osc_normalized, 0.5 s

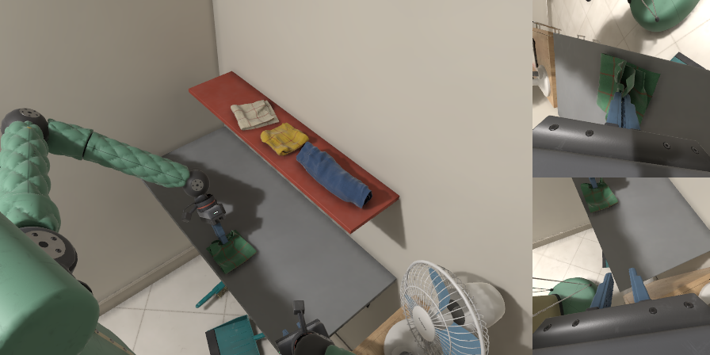R 506 -21 174, 22 57 -79, 97 -17 15, 29. L 543 399 40, 4 -64 -77, -5 77 -64, 3. Base. Camera 208 -330 1164, 39 57 -72, 82 -57 0

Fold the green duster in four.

[0.000, 0.000, 0.000, 0.000, 0.000, 0.000, 0.48, 0.000, 0.043, -0.059, -0.140, -0.016, -0.001, 1.00, 0.000, 0.000, 0.000]
